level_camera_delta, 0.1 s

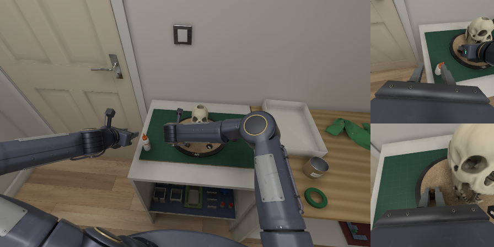R -24 697 579, 10 73 67, 99 0 -14, 13. L -228 589 478, 25 67 70, 94 0 -34, 44. Base. Head 6 48. Camera 746, 0 74 67, 100 0 0

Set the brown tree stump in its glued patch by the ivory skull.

R501502499500500500487 L500500500 B500500500
